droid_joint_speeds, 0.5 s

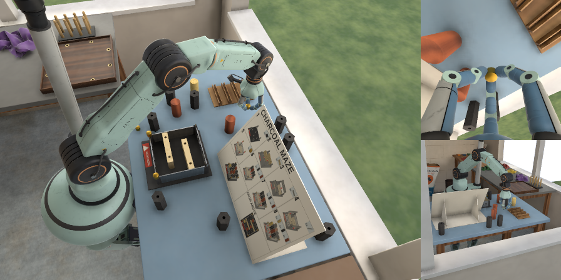R joints -19 38 69 -3 64 1, 563 192 91, 0 0 -100, 94 33 0, 14, tips 0 -15 146, 14 8 145, -12 7 145. Torso joints 238. Base. Camera 225 -464 932, 14 53 -84, 97 -24 1

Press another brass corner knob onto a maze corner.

[-0.09, -0.58, 0.90, -0.03, -0.30, -0.31, 1.00, 0.000, 0.000, 0.000, 0.000, 0.000, 0.000, 0.000, 0.000, 0.000, 0.000, 0.000, 0.000, 0.000]
